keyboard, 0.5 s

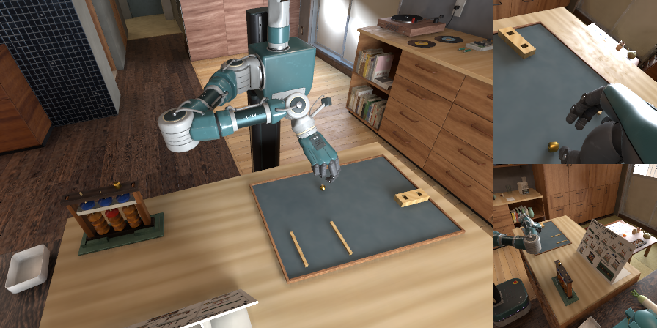R 203 561 620, 14 99 8, 51 0 -86, 30, tips 15 24 124, 24 69 125, 6 69 125, -10 40 66, -22 39 59. Base. Camera 1444, -4 64 77, 100 6 0

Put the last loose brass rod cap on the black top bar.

> f14 s1 i5 q17 l6 x1
